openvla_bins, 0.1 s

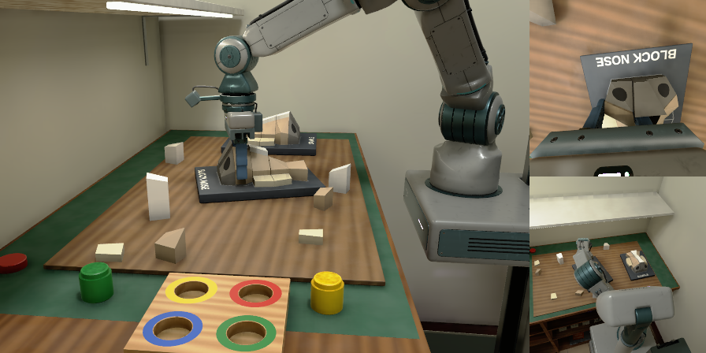R -49 -15 975, 1 95 30, -16 -29 94, 44. Base. Camera 334, 0 -95 -30

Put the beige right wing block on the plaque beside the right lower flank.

128 129 129 128 128 128 80 128 128 128
